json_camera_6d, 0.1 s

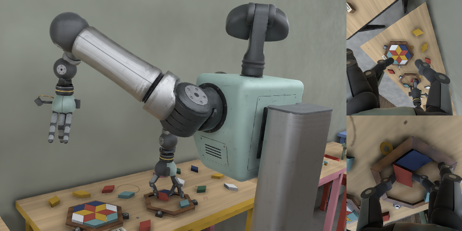R -43 329 1418, -10 97 21, 97 5 22, 34, tips 0 -28 145, 23 79 145, 0 24 146, -23 78 145. L -388 70 1180, -9 98 20, -15 -21 97, 47, tips 0 34 145, 23 -103 129, 0 -31 147, -23 -103 129. Base. Camera 646, 10 -97 -20
{"right": {"position": [-0.043, 0.329, 1.418], "rotation": [-0.208, -0.225, 0.952, 0.973, 0.051, 0.224], "gripper": 0.034, "thumb": [0.000, -0.028, 0.145], "index": [0.023, 0.079, 0.145], "middle": [0.000, 0.024, 0.146], "ring": [-0.023, 0.078, 0.145]}, "left": {"position": [-0.388, 0.070, 1.180], "rotation": [-0.985, -0.058, -0.164, -0.148, -0.212, 0.966], "gripper": 0.047, "thumb": [0.000, 0.034, 0.145], "index": [0.023, -0.103, 0.129], "middle": [0.000, -0.031, 0.147], "ring": [-0.023, -0.103, 0.129]}, "base": [0.000, 0.000, 0.000]}

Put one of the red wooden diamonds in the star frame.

{"right": {"position": [-0.044, 0.329, 1.420], "rotation": [-0.207, -0.225, 0.952, 0.973, 0.051, 0.224], "gripper": 0.019, "thumb": [0.000, -0.024, 0.144], "index": [0.023, 0.078, 0.145], "middle": [0.000, 0.020, 0.146], "ring": [-0.023, 0.077, 0.145]}, "left": {"position": [-0.388, 0.069, 1.181], "rotation": [-0.985, -0.060, -0.164, -0.148, -0.212, 0.966], "gripper": 0.047, "thumb": [0.000, 0.033, 0.145], "index": [0.023, -0.103, 0.129], "middle": [0.000, -0.031, 0.147], "ring": [-0.023, -0.103, 0.129]}, "base": [0.000, 0.000, 0.000]}
